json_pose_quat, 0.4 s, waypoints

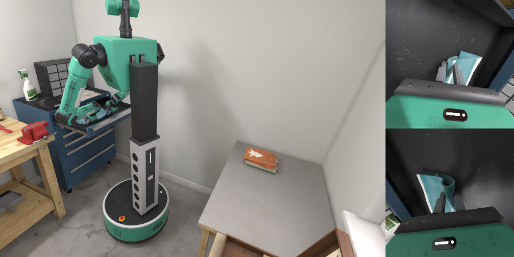R 574 -99 881, 55 17 -82, -78 -24 -57, 22. L 513 124 879, 55 17 -82, 78 24 58, 18. Base. Camera -1133 772 1740, 54 -70 -47, -75 -65 10
{"right": {"position": [0.574, -0.099, 0.881], "rotation": [0.243, -0.768, 0.565, -0.176], "gripper": 0.022}, "left": {"position": [0.513, 0.124, 0.879], "rotation": [0.181, 0.567, 0.766, 0.242], "gripper": 0.018}, "base": [0.000, 0.000, 0.000]}

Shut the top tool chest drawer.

{"right": {"position": [0.541, -0.110, 0.927], "rotation": [0.195, -0.782, 0.574, -0.144]}, "left": {"position": [0.483, 0.114, 0.926], "rotation": [0.139, 0.579, 0.779, 0.193]}}
